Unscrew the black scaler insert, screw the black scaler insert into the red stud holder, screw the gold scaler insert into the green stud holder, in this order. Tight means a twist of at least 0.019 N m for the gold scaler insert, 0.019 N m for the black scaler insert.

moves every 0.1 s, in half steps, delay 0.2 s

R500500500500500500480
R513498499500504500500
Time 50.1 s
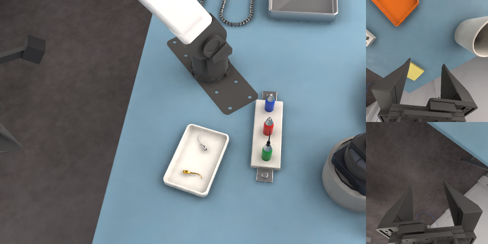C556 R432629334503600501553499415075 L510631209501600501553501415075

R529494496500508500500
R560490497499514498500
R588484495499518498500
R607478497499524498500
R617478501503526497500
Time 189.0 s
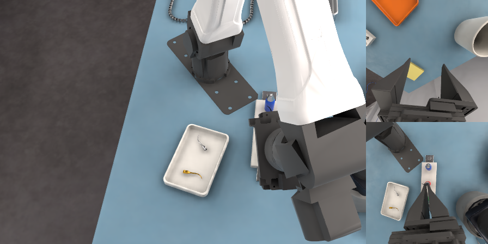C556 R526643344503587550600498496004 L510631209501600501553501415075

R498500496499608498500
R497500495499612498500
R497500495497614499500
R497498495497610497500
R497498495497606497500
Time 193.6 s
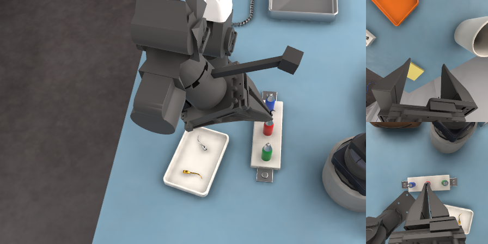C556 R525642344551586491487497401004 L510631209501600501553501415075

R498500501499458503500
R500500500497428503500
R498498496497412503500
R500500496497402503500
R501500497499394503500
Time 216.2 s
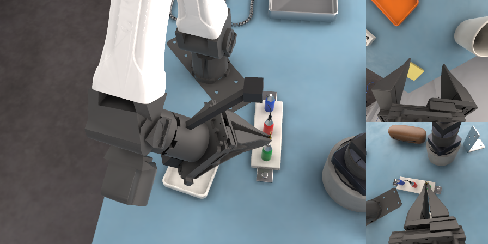C556 R524640333573567512519496402004 L510631209501600501553501415075

hold
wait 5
R498508501
R498510501503500501500
R498512501504500500500
R498512501504500500500
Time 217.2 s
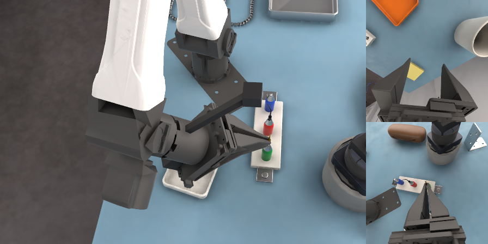C556 R524642333573567512519497402004 L510631209501600501553501415075

R498512501504500500500
R498510501
hold
hold
hold
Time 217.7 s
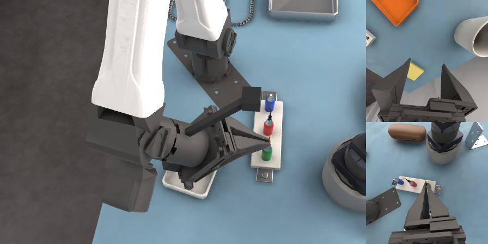C556 R524643333574566514519499402004 L510631209501600501553501415075

hold
hold
hold
hold
R499506498502518499500
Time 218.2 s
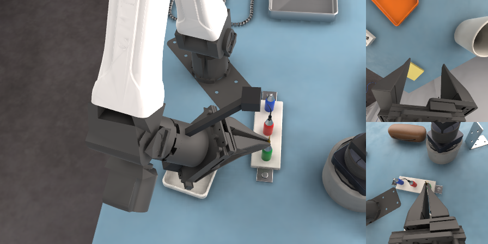C556 R524643333574566514519499402004 L510631209501600501553501415075

R499502498500538500500
R500500500497556499500
R498500501496564502500
R498500501499568498500
R497500499499566498500
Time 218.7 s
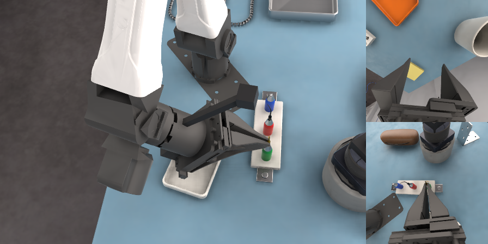C556 R524642333575566495494499400004 L510631209501600501553501415075

R499500498499544498500
R499502498497522499500
R499502498499508498500
hold
hold
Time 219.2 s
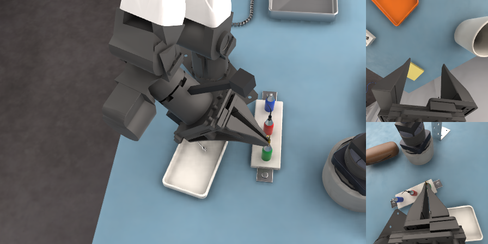C556 R523642333569565469460499408004 L510631209501600501553501415075

R500502500500502500524
hold
hold
hold
hold
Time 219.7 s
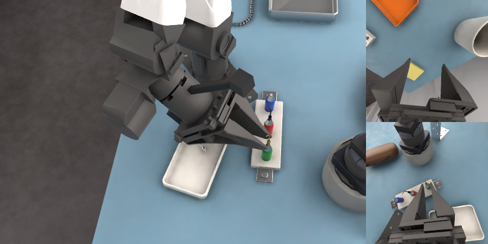C556 R523642333569565469460499409028 L510631209501600501553501415075

hold
R500502500497484503494
R501502502494462507500
R500500500492436510500
R501498497489416514500
R501500497488404517500
R502502499488400517500
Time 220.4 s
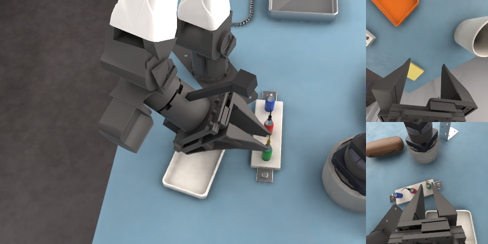C556 R524642334573567486486494401022 L510631209501600501553501415075

R503502503490400516500
R502502504490400516500
R501502502490398516500
R500502500490398516500
R502500499490398516500
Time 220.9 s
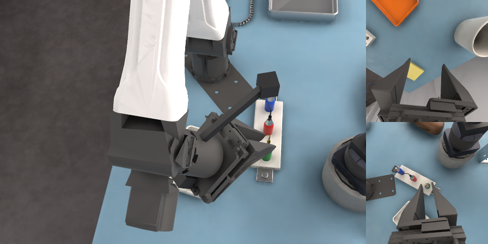C556 R524642333555577532562487423022 L510631209501600501553501415075

R501500502490398516500
R500500500490402516500
R500500500491412513500
R499498498493432510500
R500498500497454508500
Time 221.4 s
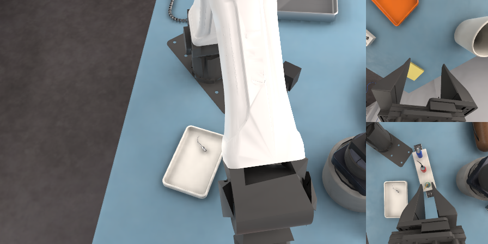C556 R525642333509585551600494493022 L510631209501600501553501415075

R502498499498474505500
R499500498
hold
hold
hold
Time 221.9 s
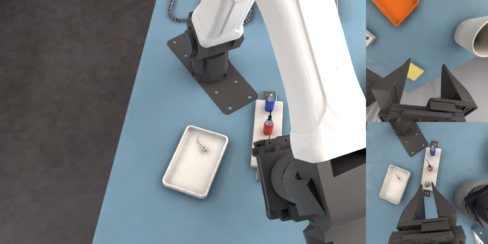C556 R525642333492587549598498519022 L510631209501600501553501415075

R499500498500496500478
hold
hold
hold
hold
hold
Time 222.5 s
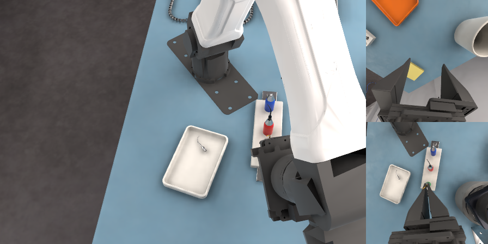C556 R525642333492587549598498520004 L510631209501600501553501415075

R499500498500514500500
R498500496499544498500
R501500497497572499500
R501500497497590499500
R501500497497596499500
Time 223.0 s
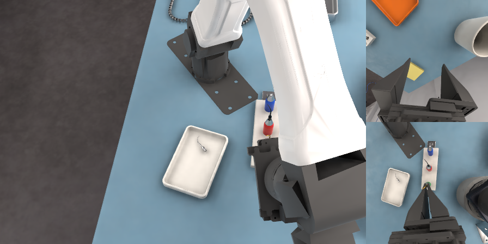C556 R525642333503587550600498497004 L510631209501600501553501415075

R498500496499602498500
R498500496499608498500
R498500496497612499500
R498500496497614499500
R497500497497612499500
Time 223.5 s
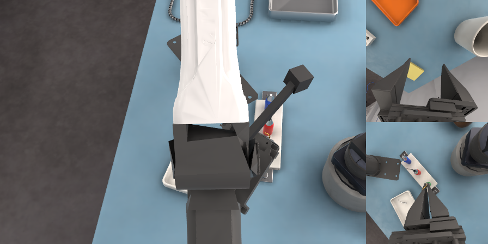C556 R525642333540586531564498423004 L510631209501600501553501415075

R497498497498608496500
R497498497499600498500
R497500499499590498500
R498502501500578500500
R498502501500558500500
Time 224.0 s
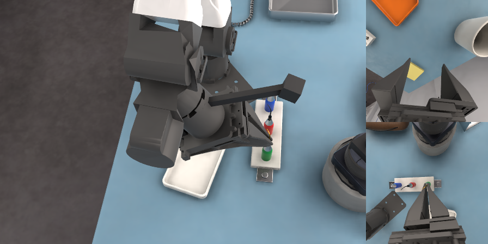C556 R524642333550586491486497401004 L510631209501600501553501415075

R499504503500532500500
R497502503500498500524
R496502502500464500500
R497500503503434501500
R499498498501418502500
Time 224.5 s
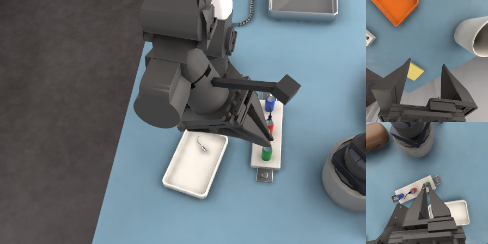C556 R524642333548586482470497405028 L510631209501600501553501415075

R498498496497406503500
R499502498497396503500
R500502500499390503500
R500502500501386502500
R500502500501386502500
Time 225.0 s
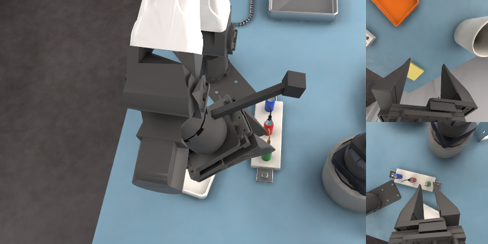C556 R524642333546587520545497411028 L510631209501600501553501415075

R500502500501388502500
R501502502502392504500
R501502502502396504500
R500502500501406502490
R499502498501416502500
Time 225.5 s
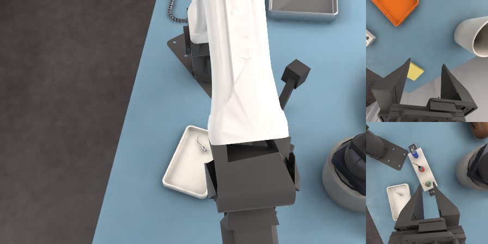C556 R525642333513587547598498478028 L510631209501600501553501415075

R499500498501438502500
R499500498503466501500
hold
hold
hold
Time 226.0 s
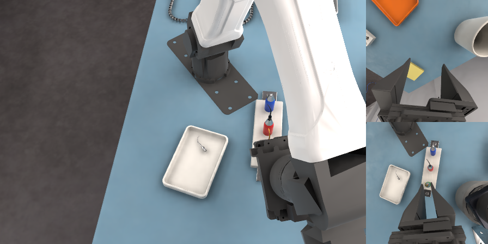C556 R525643333492587549598498519018 L510631209501600501553501415075

hold
R499500498501498502482
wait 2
R497500497
R498500496500514500500
R501500497498542501500
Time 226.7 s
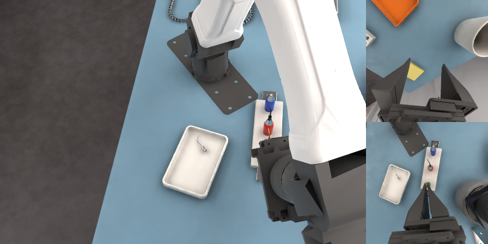C556 R525643333492587549598498519004 L510631209501600501553501415075

R501500497497572499500
R500500496497588497500
R500500496497596497500
R498500496497602499500
R498500496497608499500
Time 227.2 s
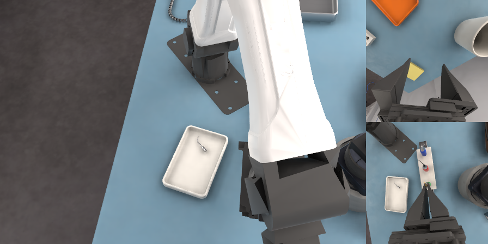C556 R525642333515587548597498474004 L510631209501600501553501415075

R497500495499612498500
R496498495499614498500
R496498495499614498500
R496498495497608499500
R496498495497602499500
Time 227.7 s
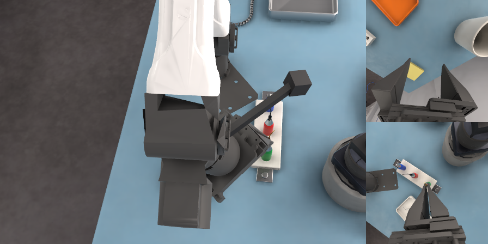C556 R524642333547586519541498409004 L510631209501600501553501415075

R497500497497590499500
R497500499497580499500
R498502501500558500500
R498502501500532500500
R498502501500498500524
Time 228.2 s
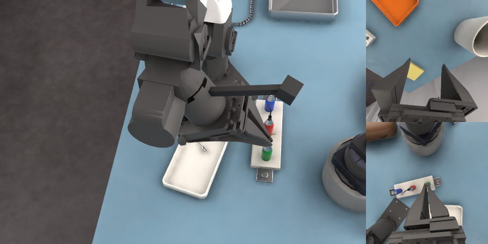C556 R524642332548586481469497405004 L510631209501600501553501415075

R496498500500464500500
R498498501501436502500
R499496498499416503500
R499498498497406503500
R500502500499396503500
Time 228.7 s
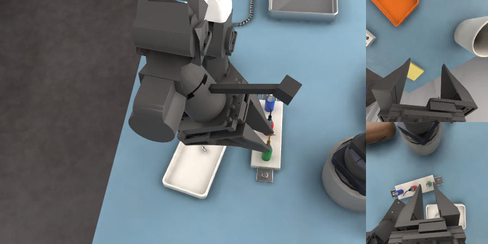C556 R524642333551586492488498401028 L510631209501600501553501415075

R500504500499390503500
R500504500501386502500
R500502500502386504500
R500502500502388504500
R500502500501390502500
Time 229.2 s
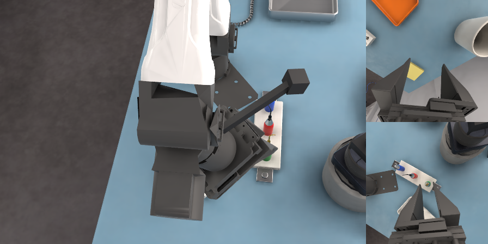C556 R524642333539587531567496426028 L510631209501600501553501415075

R500502500501396502500
R500502500501406502490
R500500500501416502500
R500500500501438502500
R499500498501466502500
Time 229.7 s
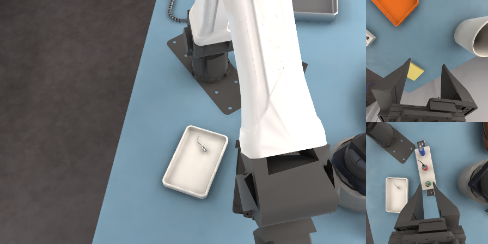C556 R525643333503587549600497499018 L510631209501600501553501415075

hold
R501500497
hold
hold
hold
R499500498503496501482
